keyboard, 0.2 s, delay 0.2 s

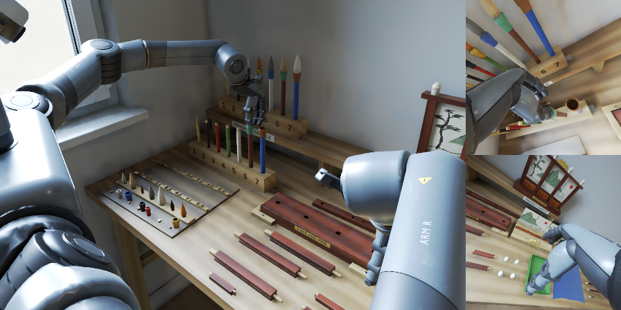R 238 448 436, 0 100 0, 87 0 50, 96, tips 17 -13 122, 29 106 123, 6 107 125, -18 107 121. L 42 506 1096, -5 98 -18, -54 -18 -82, 27, tips 16 -24 123, 25 -68 125, 6 -68 125, -13 -40 66. Base. Camera 711, -2 49 87, 100 5 0

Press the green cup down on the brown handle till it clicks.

L> f3 x3
